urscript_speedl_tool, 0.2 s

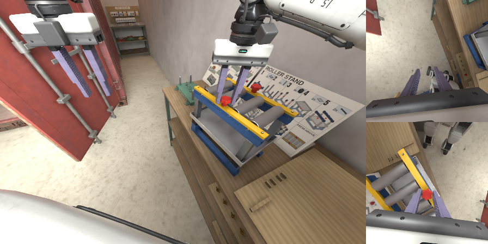R 142 238 340, 0 100 -1, -99 0 13, 37. L -245 186 309, 0 100 0, 99 0 13, 46. Base. Head 15 45. Camera 532, 0 71 70, 100 0 0

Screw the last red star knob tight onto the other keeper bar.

speedl(in_tool([0.000, 0.000, 0.000, 0.00, 0.00, 0.00]), a=5) # right
rq_move(250) # right
speedl(in_tool([0.000, 0.000, 0.000, 0.00, 0.00, 0.00]), a=5) # left
rq_move(164) # left
set_base([0.000, 0.000, 0.00])
set_head([0.00, 0.00])
